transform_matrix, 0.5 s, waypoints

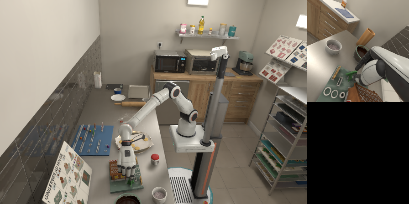R 537 472 97, -2 6 -100, -5 100 6, 4, tips 21 48 177, 23 85 179, 9 62 99, -14 58 88, -31 56 80. Base. Camera 558 1387 1100, -12 -88 -46, -99 11 6
matrix: -0.999 -0.048 -0.015 0.537 -0.048 0.997 0.059 0.472 0.012 0.060 -0.998 0.097; gripper: 0.004; thumb: 0.021 0.048 0.177; index: 0.023 0.085 0.179; middle: 0.009 0.062 0.099; ring: -0.014 0.058 0.088; little: -0.031 0.056 0.080
base: 0.000 0.000 0.000

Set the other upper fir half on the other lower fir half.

matrix: -1.000 -0.012 -0.012 0.541 -0.013 0.998 0.060 0.460 0.011 0.061 -0.998 0.152; gripper: 0.003; thumb: 0.021 0.049 0.177; middle: 0.009 0.062 0.105; ring: -0.014 0.058 0.093; little: -0.031 0.056 0.084
